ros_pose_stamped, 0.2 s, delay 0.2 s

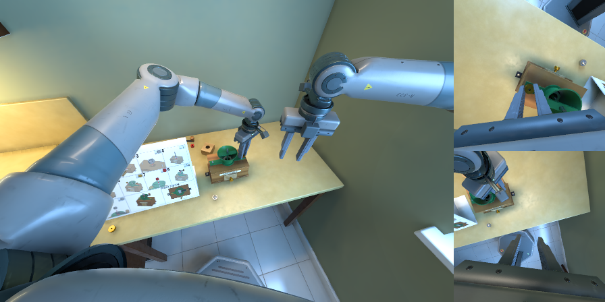R 488 -141 321, 0 0 -100, 0 -100 0, 44. L 639 20 117, -4 9 -100, -83 55 8, 24. Base. Camera 134 12 711, 65 11 -75, 17 -99 0
right_pose: {position: {x: 0.4880, y: -0.1408, z: 0.3210}, orientation: {x: -1.000, y: 0.001, z: -0.002, w: 0.002}}
right_gripper: {position: 0.0439}
left_pose: {position: {x: 0.6390, y: 0.0201, z: 0.1166}, orientation: {x: -0.471, y: 0.881, z: 0.047, w: 0.003}}
left_gripper: {position: 0.0237}
base: {forward: 0.0000, left: 0.0000, turn_left: 0.000}

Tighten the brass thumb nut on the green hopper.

right_pose: {position: {x: 0.4883, y: -0.1407, z: 0.3209}, orientation: {x: -1.000, y: 0.001, z: -0.002, w: 0.001}}
left_pose: {position: {x: 0.6390, y: 0.0199, z: 0.1166}, orientation: {x: 0.037, y: 0.998, z: 0.041, w: -0.025}}
left_gripper: {position: 0.0003}
